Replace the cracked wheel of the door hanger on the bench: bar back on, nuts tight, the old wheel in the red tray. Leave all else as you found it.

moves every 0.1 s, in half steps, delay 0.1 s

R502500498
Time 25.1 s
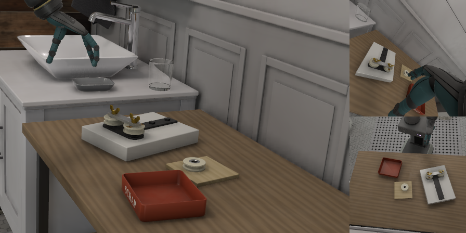C517 R448573577500600500598500519081t513490603i518589604m503590605e380527504

B504504500
B513513500
B523522500
B527526500
B522522500
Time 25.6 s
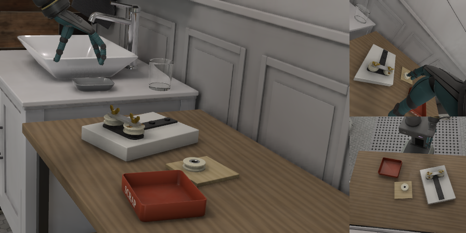C517 R453573584500600500598500519081t513490603i518589604m503590605e384527509

hold
hold
hold
hold
hold
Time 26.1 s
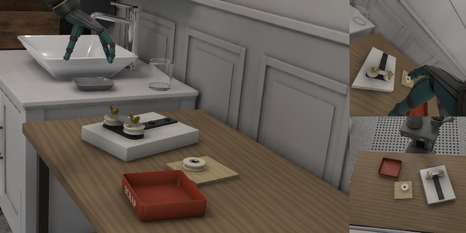C517 R456573588500600500598500518081t513490603i518589604m503590605e388527515

hold
hold
hold
hold
Ri501500500m501500500
Ri502500500
Rm502500500
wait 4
R513510506500492500500t500503501i500494501m500497500
R530522516500484500500t500508501i500488501m500491500
